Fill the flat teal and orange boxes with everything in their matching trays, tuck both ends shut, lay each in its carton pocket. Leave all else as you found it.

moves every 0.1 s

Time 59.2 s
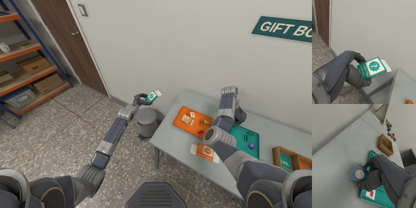C549 R625656351501600502582500443029t515516624i515577625m506543573r490540564l478539558e563609297 L486641384574550544550502414053t514488624i523420626m507420625r490457556l478459551e435629265 E500549

Rm500500497r500500497l501500497
Rm500500497r500500497
hold
R499500499
Lt502489499
R499499499i500497500m500500499r500501499l500501499
hold
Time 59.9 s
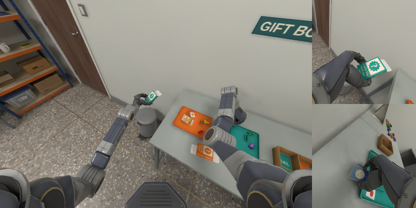C549 R625655351501600501582500443029t515517624i515577625m506543569r490541561l479540556e563609297 L486641384574550544550502414053t515488624i523420626m507420625r490457556l478459551e435629265 E500549

R500499500t500504500i500495500
hold
R500498499
Rt500505499i500496499
Ri500496499
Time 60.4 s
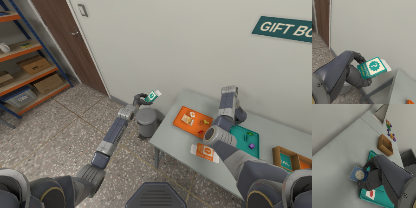C549 R625655351501600501582500443024t515519624i515574625m506543568r490541560l479540555e563609297 L486641384574550544550502414053t516488624i523420626m507420625r490457556l478459551e435629265 E500549

R499499499i500496500
Rt500503500
R500498499
hold
R500498499
